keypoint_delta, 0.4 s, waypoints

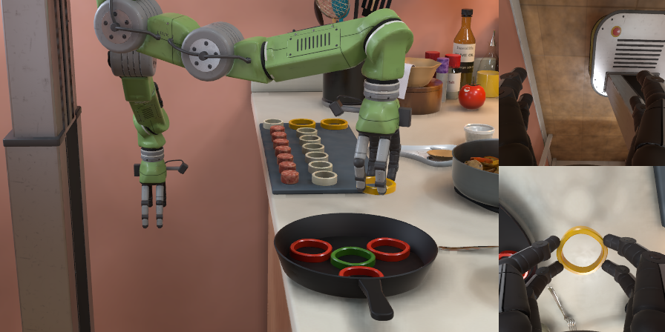R 225 464 1342, 0 100 1, 39 -1 92, 50, tips 18 -33 146, 18 33 147, -18 34 147, -18 -33 146. L -249 777 1978, 0 100 0, 4 0 -100, 126, tips 18 74 147, 18 -74 147, -18 -74 147, -18 74 147. Base. Camera 1455, 0 31 95, 100 0 0

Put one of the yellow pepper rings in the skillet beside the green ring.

R501501395507499511496500486t500504499i500493499m500493499r500507499 L500500500 B500500500
